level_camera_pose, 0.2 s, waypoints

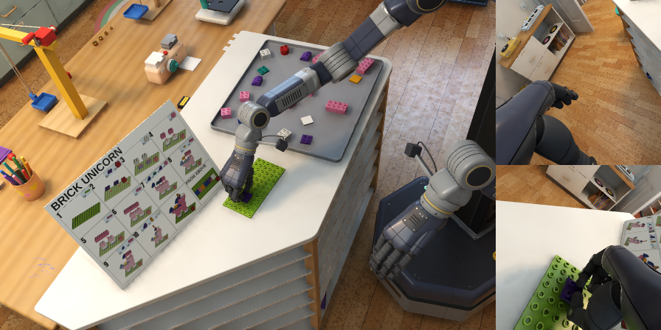R -165 1119 789, -3 100 -4, -55 -5 -84, 1, tips 18 35 106, 18 58 108, 6 43 74, -10 40 66, -22 39 59. L 181 903 474, 0 100 0, 87 0 50, 96, tips 15 12 123, 21 -106 124, 4 -106 125, -13 -107 122, -28 -104 102. Base. Camera 1139, -11 78 62, 99 14 0
R459780447497600496445495416001t500500500i500500500m500500500r500500500l500500500 L545726369500600500587500550096t500500500i500500500m500500500r500500500l500500500 B500500500

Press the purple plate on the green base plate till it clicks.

R459781447497600496445495416000t500503500i501495500
